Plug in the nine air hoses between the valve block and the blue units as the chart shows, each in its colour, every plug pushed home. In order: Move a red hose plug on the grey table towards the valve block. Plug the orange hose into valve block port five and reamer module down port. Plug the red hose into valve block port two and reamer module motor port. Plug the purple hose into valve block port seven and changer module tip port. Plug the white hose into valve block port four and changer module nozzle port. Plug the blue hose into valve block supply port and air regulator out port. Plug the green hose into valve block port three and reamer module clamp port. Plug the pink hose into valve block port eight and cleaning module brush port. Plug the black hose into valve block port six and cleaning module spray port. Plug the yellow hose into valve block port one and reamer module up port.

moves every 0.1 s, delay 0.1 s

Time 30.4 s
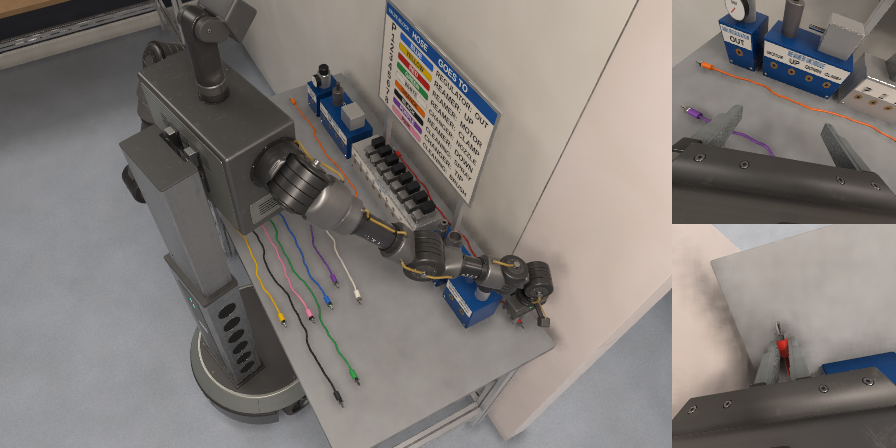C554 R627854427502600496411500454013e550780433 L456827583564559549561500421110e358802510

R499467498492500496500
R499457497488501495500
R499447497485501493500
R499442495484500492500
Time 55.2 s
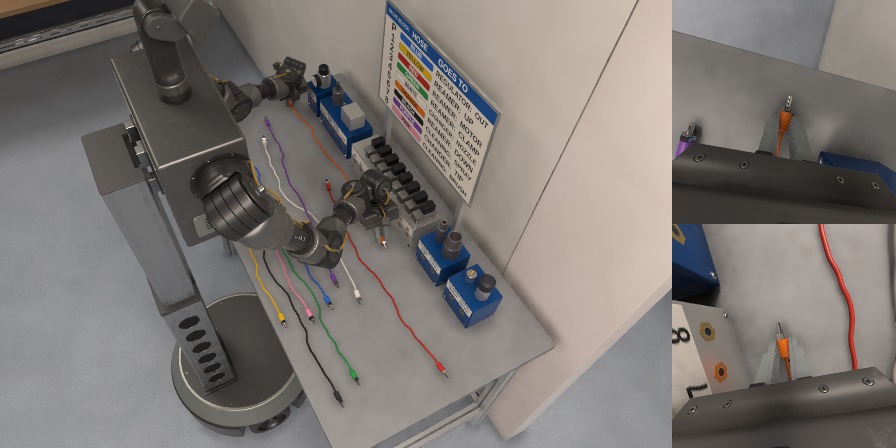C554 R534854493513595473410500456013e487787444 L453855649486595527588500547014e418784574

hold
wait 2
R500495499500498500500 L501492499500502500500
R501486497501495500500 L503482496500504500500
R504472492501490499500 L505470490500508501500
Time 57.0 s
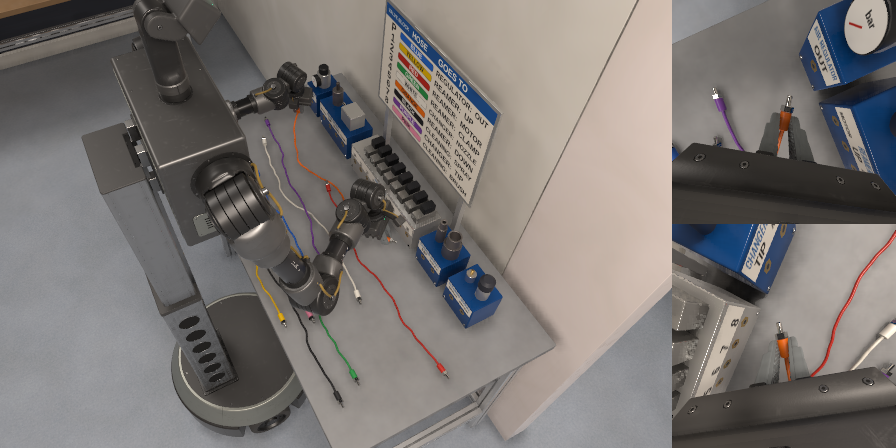C554 R535836483531595498468509406013e483794416 L465835617506595531597502476014e397794559

R489501519500480500500 L509502477500520500500
R488501520499480500500 L510502476500521500500
R487502521499480500500 L510502476500521500500
R486502522499480500500 L511501476500520499500
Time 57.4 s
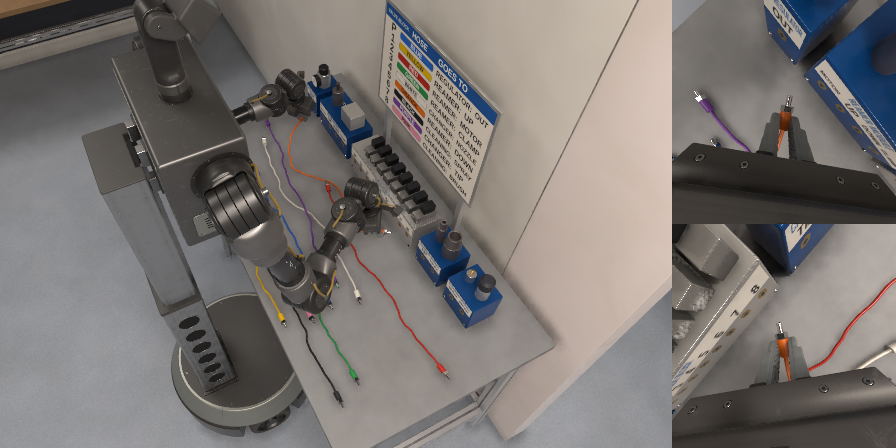C554 R530836491530595507496508400013e479795419 L469836607514595528586502449014e397797550

R486503523499481500500 L512502475499520500500
R487503525498481500500 L513504474499520500500
R489504526497481499500 L514505475499520500500
R491505527498482499500 L516506477499519499500
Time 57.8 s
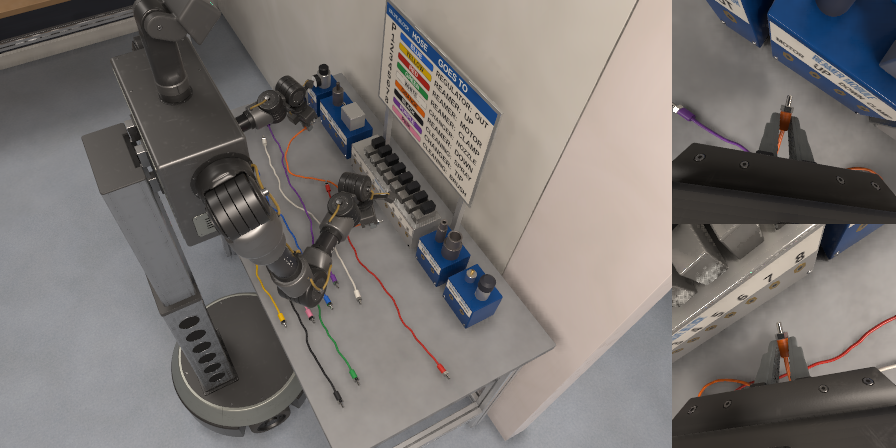C554 R525837501528595512523505403013e477795425 L474837597522595522568501427014e400798540

R495507527498484499500 L518507480499518499500
R502510525498488500500 L521511486499514500500
R509513522499491500500 L523513494499511500500
R512512516500495500500 L520512501500506500500
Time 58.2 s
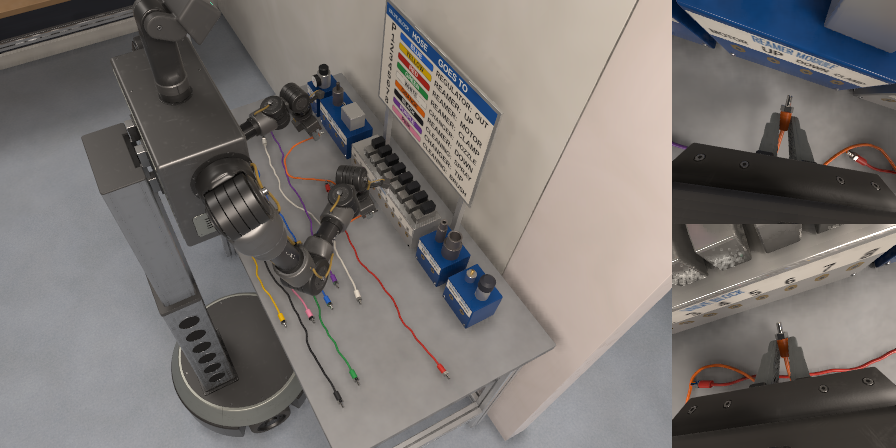C554 R524841511526595514543502410013e480793433 L482841590526595515550500413014e407798536

R511509509 L514509504
R507504503500499500500 L506505504
R502501500 L502501501
L500499499500500500500
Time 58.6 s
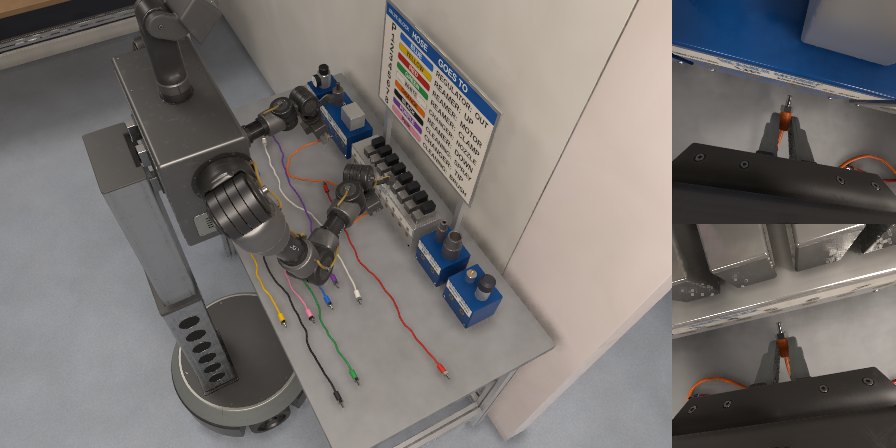C554 R528844515525596515546502411013e481792436 L487844591527595514547500412014e410797537

hold
hold
hold
R500500500
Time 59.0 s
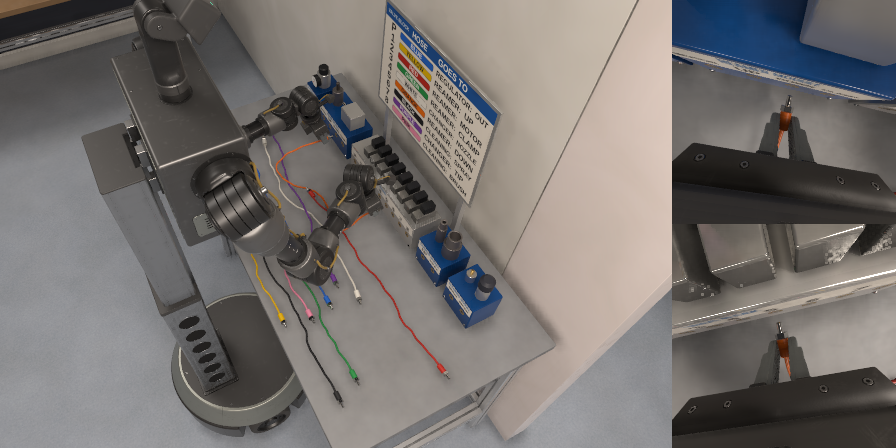C554 R528844515526595515546502411013e481792436 L487844591527595514546500411014e410797537

hold
hold
hold
hold
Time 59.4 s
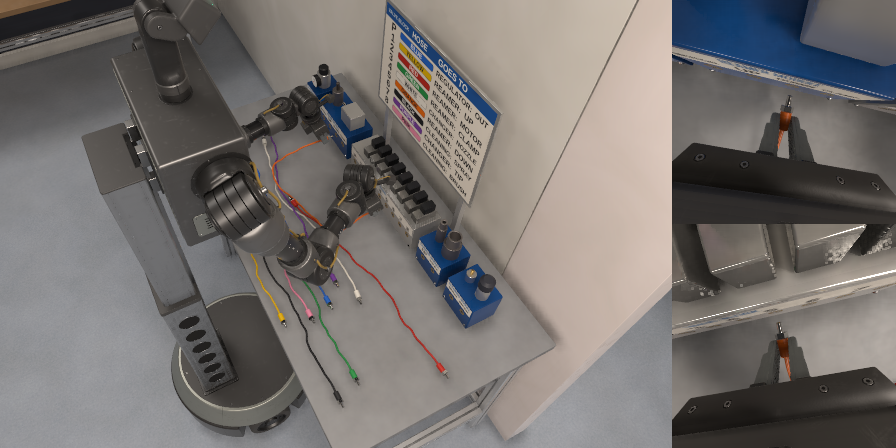C554 R528844515526595515546502411013e481792436 L487844591527595514547500411014e410797537

hold
hold
hold
hold
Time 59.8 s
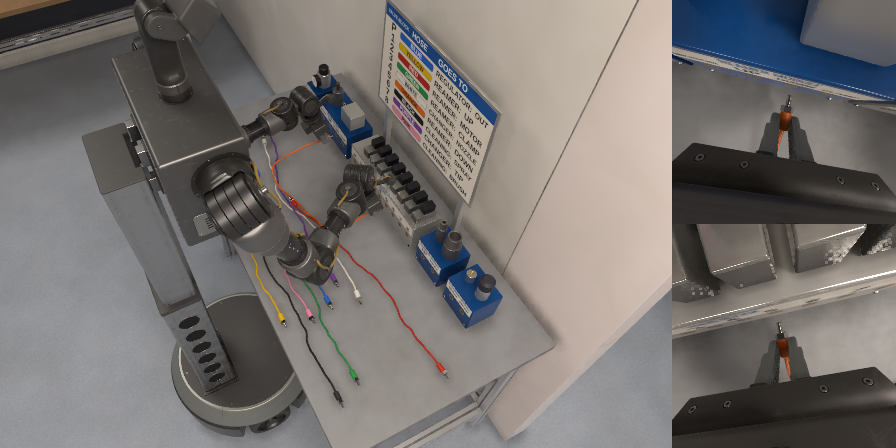C554 R528844515526595515546502411013e481792436 L487844591527595514547500411014e410797537

L500500500
R502499501 L502500501
R504498503 L504500502
R505497504 L505500502
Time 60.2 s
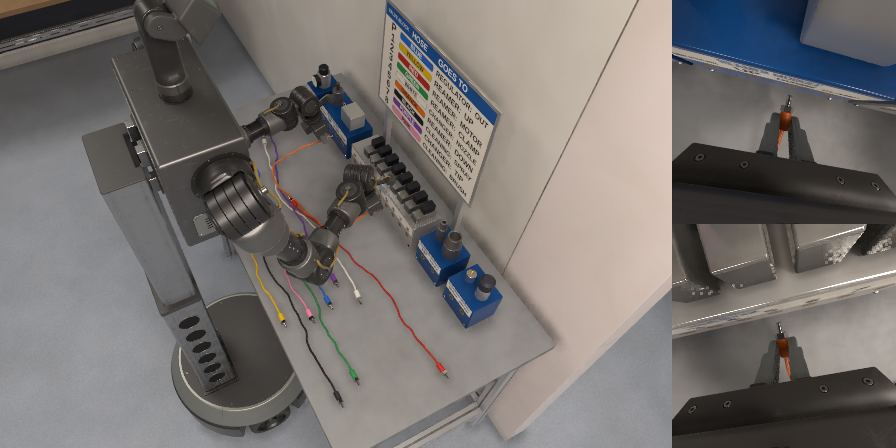C554 R528844515526595515546502411013e482792437 L487844591527595514547500411014e411797538

R505498503 L506500502
R505499502 L506500502
R505500502 L505500503
R506500503 L505500503
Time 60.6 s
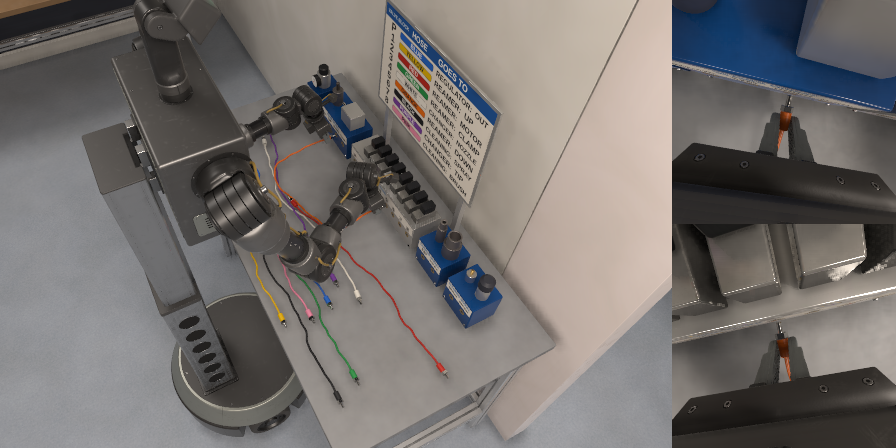C554 R530843516525596515546502411013e483791438 L489844592527595514547500412014e412797539

R506500503 L505500503
R506499503 L506500502
R507499504 L507500503
R508499505 L508500504
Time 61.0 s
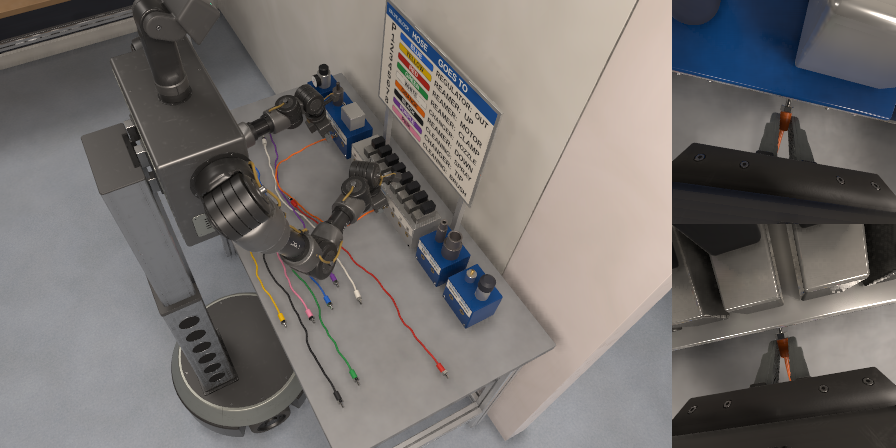C554 R532844517525596515546502411013e484790440 L491844593526595514547500412014e414796541

R508499504 L508500504
R509499505 L509500504
R511499506501500498500 L511500505
R512500507 L512500506
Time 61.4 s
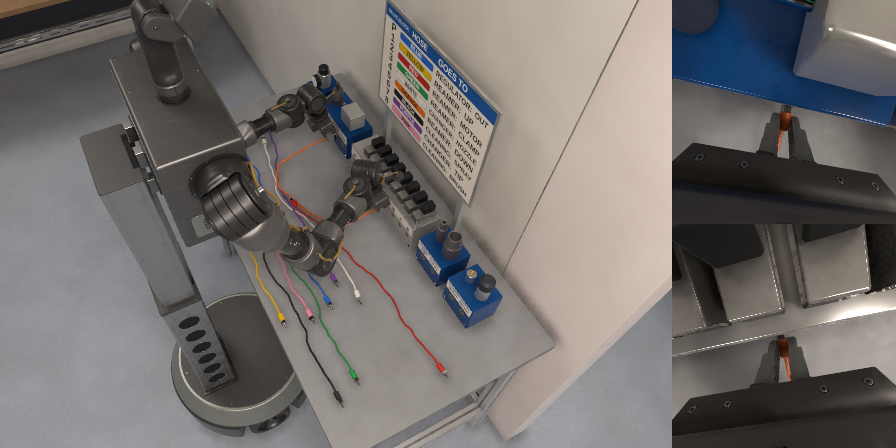C554 R533844518525596514546501411013e485789442 L492844594526596513547500412014e416795542

R512499507 L513500506
L512500506
R512499507
hold
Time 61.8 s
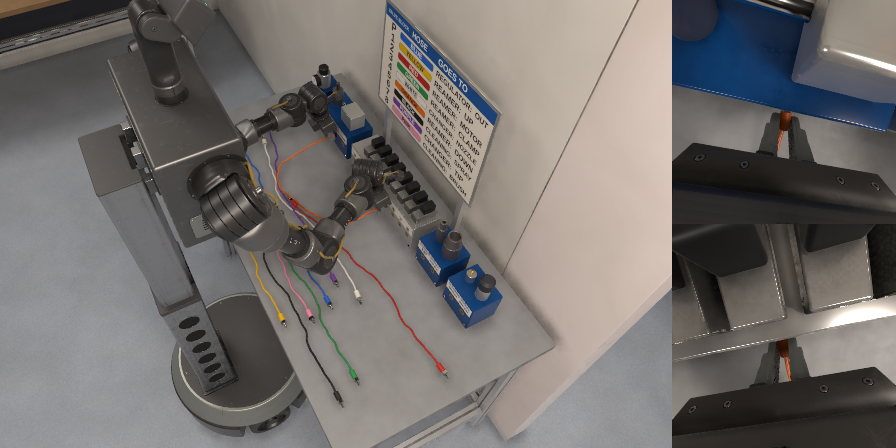C554 R534844518525596514546501411013e486788442 L493844594525596513547500412014e417795543

L512500505
hold
R510499506 L511500505
R506499503 L506500502
R501499501 L502500500
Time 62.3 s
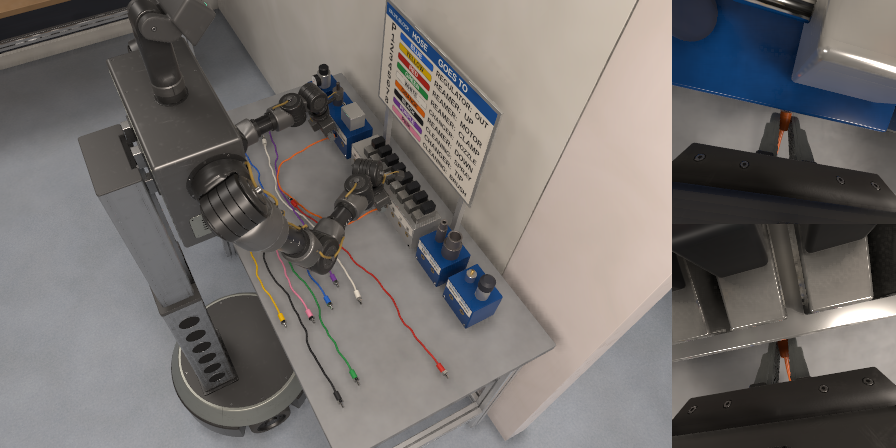C554 R534844518525596514546501411013e485789442 L493844594525596513547500412014e416795543

R498499500 L499500499
R496499498 L497500497
hold
R496499498 L498500497
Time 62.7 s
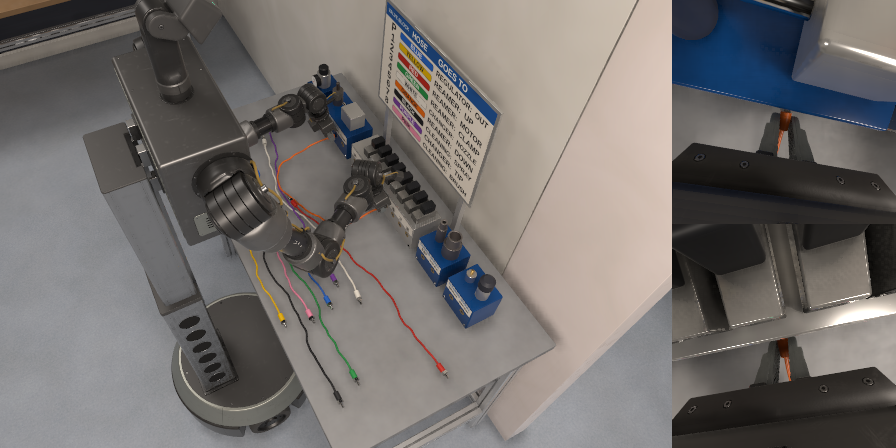C554 R534844518526595515546502411013e485790439 L493844594527595514547500412014e415796541

L497500498
hold
R499499499500500500500 L499499499500500500500 B500500500
hold
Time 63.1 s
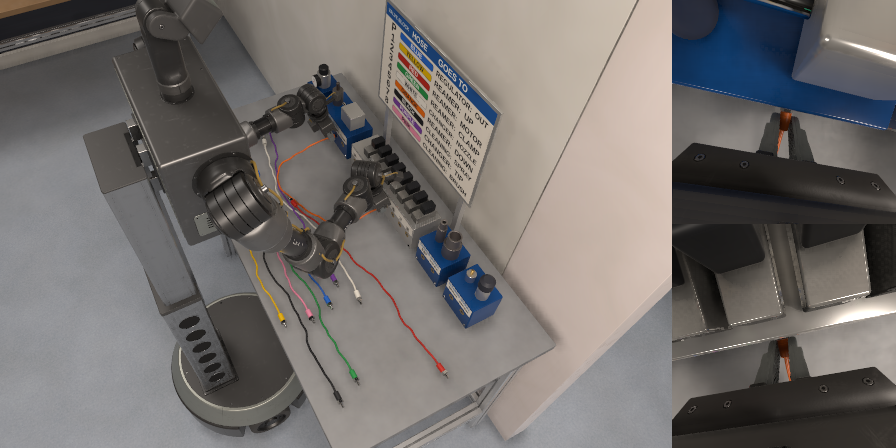C554 R534844518527595516546502411013e485790439 L493844594527595514547500411014e415796541

hold
hold
hold
R500499499 L500499499
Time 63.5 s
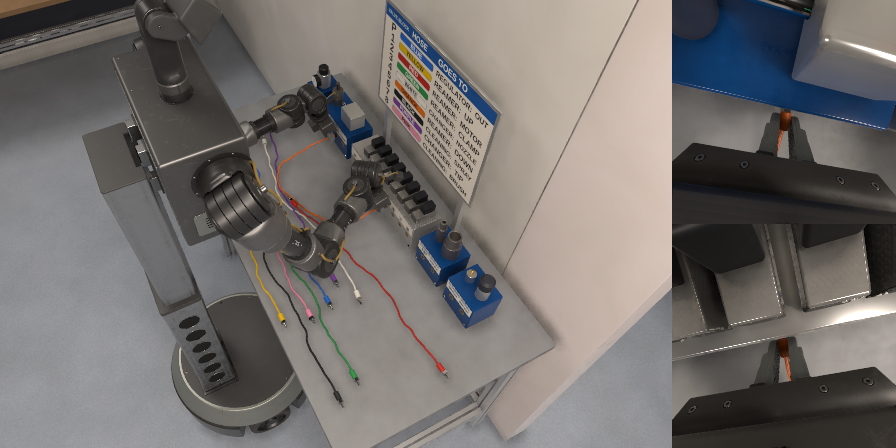C554 R534844518527595515546502411013e485790440 L493844594527595514547500412014e415796541

hold
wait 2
R500500500500500500514 L499499500500500500514
R500500500500500500509 L499499500500500500509
hold
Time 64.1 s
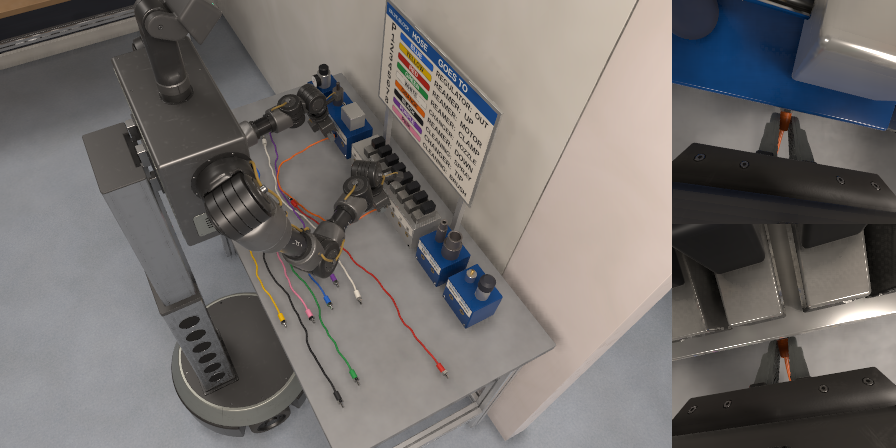C554 R534844518526595515546502411013e485790440 L493844594527595514547500412014e415796541

L500500499
hold
hold
R498496499 L499498500
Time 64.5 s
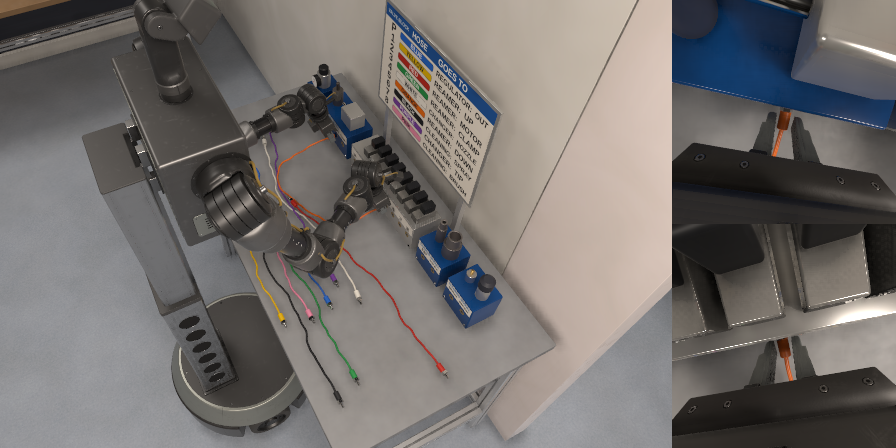C554 R534844518526595515546502411022e485789440 L493844594527595514547500412023e415796541

R494488496 L495492498
R487481493501502500500 L492486495
R479478490504507500500 L489482493499497501500
R477480483507512499500 L485480492499493501500
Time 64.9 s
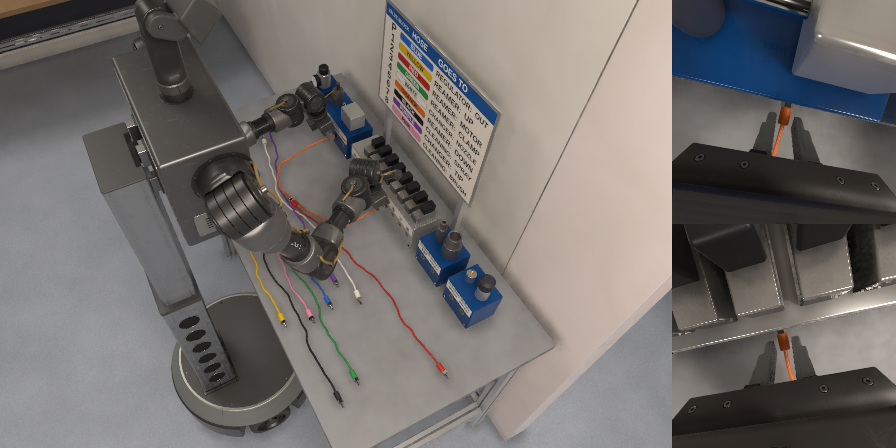C554 R530838516527595516544503410022e481792436 L491840593527595514547500412023e413797540

R483488471509515498500 L480484490498489502500
R493496460510517497500 L477489484498487502500
R505501455510518497500 L478494478498485502500
R515502454510518496503 L480499474498484502503
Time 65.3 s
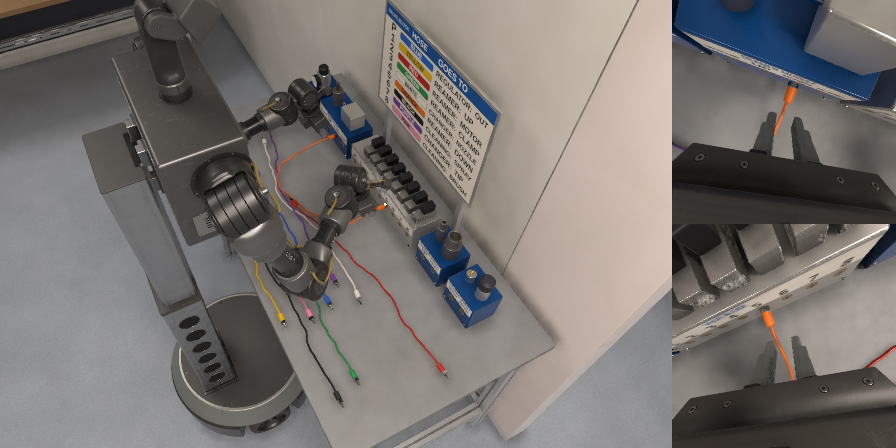C554 R525834504534592522525514404022e478796418 L482834588522596516560499420023e403798541

R519502455509518496500 L484502471497484502500
R521502454508518496500 L487503471497484501500
R521502454508518496500 L489503470498485500500
R521503451507519495500 L490504470498485500500
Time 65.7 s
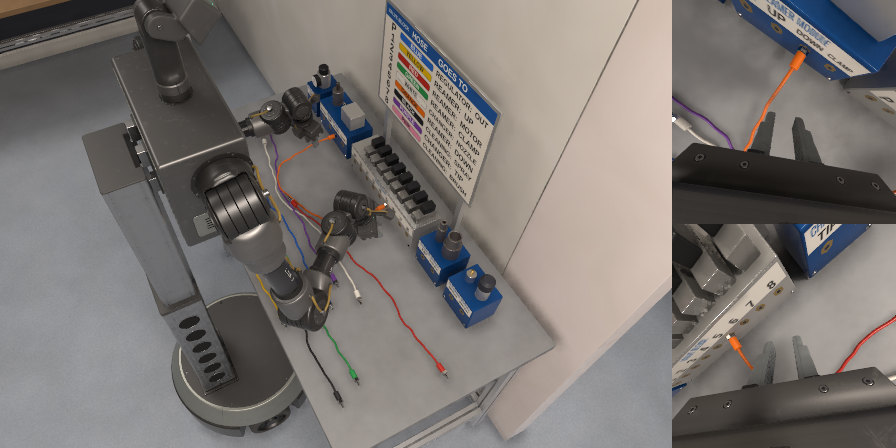C554 R531834488543587523504524403025e479795404 L477835578517597517575499434026e396798545

R521502450506519495500e514486457 L490503470498485500500
R523502448505520496500e510486461 L491503471498484499500
R524502446504520497500e502489467 L491503471498484498500
R524503445503520498500e495491472 L491503472498484498500
